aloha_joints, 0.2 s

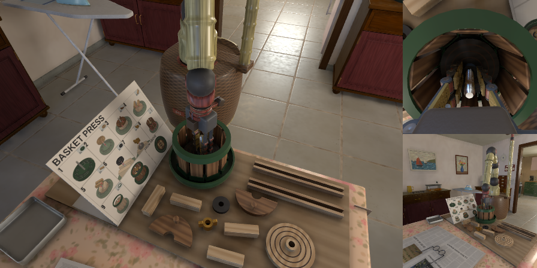R joints -33 8 42 110 1 22 45, 377 228 880, -2 0 -100, -24 -97 0, 29. Torso joints 264. Base. Camera 852 516 1519, -60 -36 -71, -52 86 0
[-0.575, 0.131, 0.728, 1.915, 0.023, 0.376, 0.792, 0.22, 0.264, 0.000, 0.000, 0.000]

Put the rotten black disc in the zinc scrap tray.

[-0.576, 0.043, 0.664, 1.951, 0.017, 0.494, 0.799, 0.15, 0.264, 0.000, 0.000, 0.000]
